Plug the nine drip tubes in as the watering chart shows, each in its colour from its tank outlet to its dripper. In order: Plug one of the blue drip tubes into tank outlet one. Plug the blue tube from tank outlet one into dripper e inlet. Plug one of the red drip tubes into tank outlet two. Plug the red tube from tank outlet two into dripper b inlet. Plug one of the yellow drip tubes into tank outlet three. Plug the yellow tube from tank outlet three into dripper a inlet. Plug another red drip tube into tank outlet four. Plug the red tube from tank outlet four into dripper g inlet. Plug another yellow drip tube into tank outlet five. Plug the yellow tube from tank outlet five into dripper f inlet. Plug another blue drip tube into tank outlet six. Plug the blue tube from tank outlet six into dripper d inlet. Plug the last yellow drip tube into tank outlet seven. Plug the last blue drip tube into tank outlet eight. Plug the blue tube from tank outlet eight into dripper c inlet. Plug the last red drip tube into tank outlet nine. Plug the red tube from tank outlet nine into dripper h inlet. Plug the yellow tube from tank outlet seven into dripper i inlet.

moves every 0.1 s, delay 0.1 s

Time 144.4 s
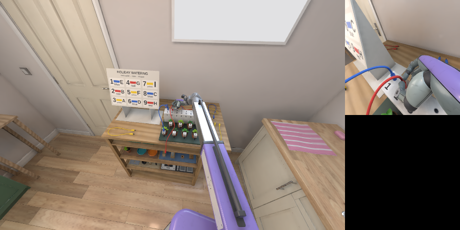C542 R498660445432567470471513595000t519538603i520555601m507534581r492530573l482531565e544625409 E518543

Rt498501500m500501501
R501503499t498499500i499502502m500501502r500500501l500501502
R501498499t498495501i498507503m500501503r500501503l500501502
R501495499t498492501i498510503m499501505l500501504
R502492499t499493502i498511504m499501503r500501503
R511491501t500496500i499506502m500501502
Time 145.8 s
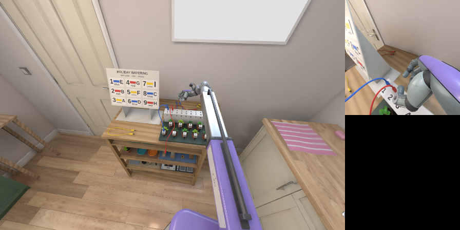C542 R512637446433567469474518595008t518529604i518567605m506536587r492532578l482533571e555604410 E518543

R493482468484510494500
R492487467484511494500
R492488467485512493500
R492488466487513493500
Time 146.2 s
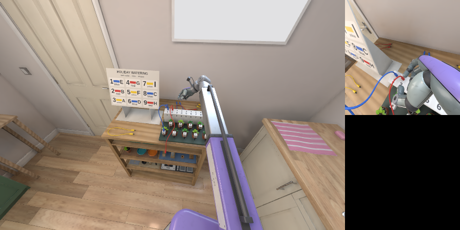C542 R510629433433565464491542591008t518528604i518567605m506536587r492532578l482533571e547590398 E518543

R492490466488514493500
R492493466489515493500
R491497466489515493500
R492502466490516493500
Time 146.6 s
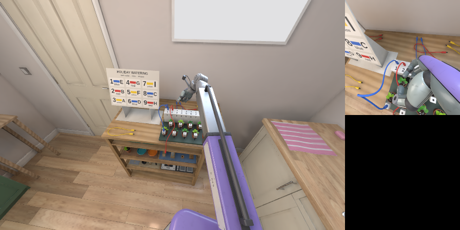C542 R506626421432566466511554583008t518528604i518567605m506536587r492532578l482533571e541585389 E518543

R492506467492517493500
R492511466493518492500
R492516466494517493500
R492522466495518493500
